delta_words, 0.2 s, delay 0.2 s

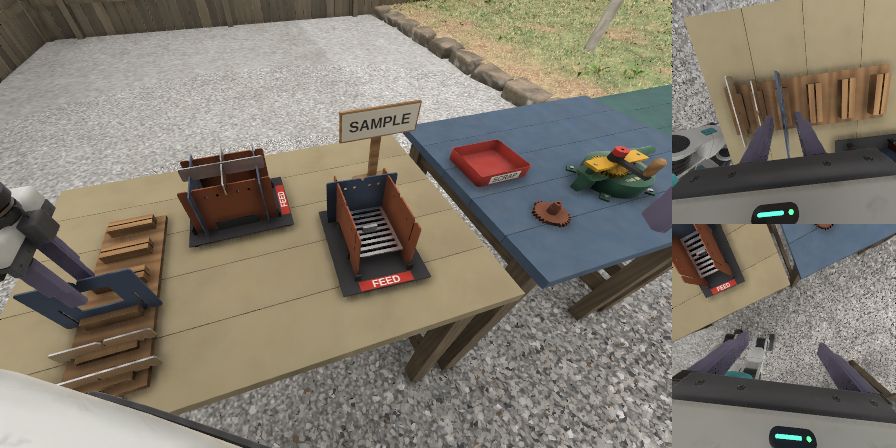R 360 183 160, 0 100 0, 97 0 -26, 128. L -432 427 244, -1 100 0, -31 0 95, 40. Head 15 48. Camera 1353, 0 74 67, 100 0 0

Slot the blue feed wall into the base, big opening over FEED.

R right 0 L down 25 tipaway 0
